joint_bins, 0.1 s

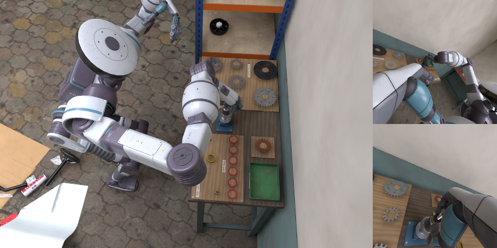R joints 147 26 -99 123 72 -96 117, 636 31 945, 0 1 -100, 93 -36 0, 16, tips 24 33 133, 26 84 135, 9 54 95. L joints 34 54 59 141 141 -87 73, 296 269 1151, -40 -86 -32, -92 35 20, 119, tips 21 14 152, 30 -130 154, 6 -130 154. Torso joints 276. Base. Camera 604 -827 2341, -9 47 -88, 99 14 -2

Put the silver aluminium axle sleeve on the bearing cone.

130 128 130 127 130 127 126 35 128 128 128 128 128 128 128 128 128 128 128 128 128 128 128 128 255 128 128 128 128 128 128 128 128 128 128 128 128 128
